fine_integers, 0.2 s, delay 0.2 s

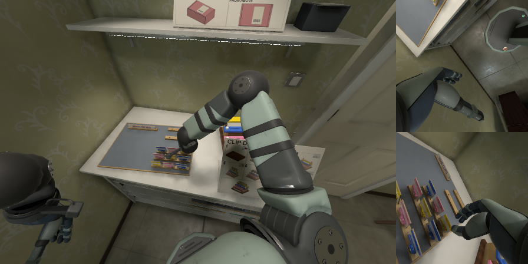R 533 -135 156, 10 -2 -99, 98 -14 11, 14, tips 13 26 104, 20 53 105, 5 52 105, -8 34 56. L 267 253 336, -71 44 -55, -62 0 79, 81, tips 13 10 103, 18 -89 104, 3 -90 105, -11 -90 102. Base. Head -26 47. Camera 129 -28 718, 61 -30 -73, -43 -90 1
53276,-13516,15639,23060,20059,1017,1419,1262,2581,10432,1988,5270,10503,530,5249,10500,-823,3377,5593,26691,25335,33579,15712,-19719,-12750,8060,1261,1030,10331,1773,-8902,10426,337,-8951,10525,-1055,-9011,10210,0,0,0,-4489,8213

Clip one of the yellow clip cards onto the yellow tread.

53065,-13852,15692,23080,20072,1064,1468,1231,2568,10437,1956,5286,10502,541,5284,10503,-825,3369,5616,26448,24950,33724,15737,-19713,-12796,8060,1262,1029,10332,1773,-8900,10427,337,-8949,10526,-1055,-9013,10209,712,1653,-136,-4489,8211
